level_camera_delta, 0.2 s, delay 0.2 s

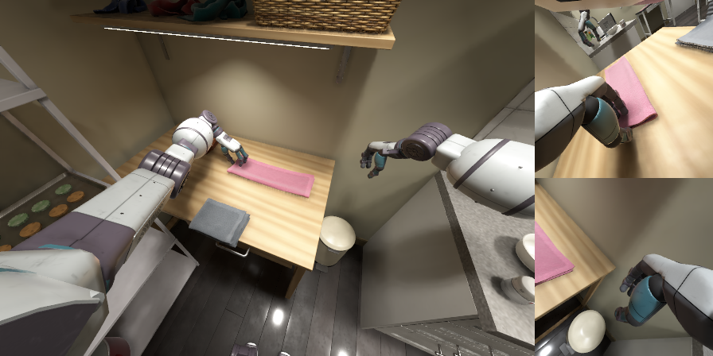R 419 524 522, -1 100 -1, 0 1 100, 37, tips 21 29 153, 30 87 155, 6 87 155. L -168 663 715, 14 99 -5, -93 14 34, 31, tips 22 -33 152, 30 -83 154, 6 -85 154. Base. Head 12 48. Camera 1506, 0 74 67, 100 0 0

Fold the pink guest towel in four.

R500500501500500500501t500500500i500500500m500500500 L506503498498500496469t503475493i499517495m500511497 B500500500
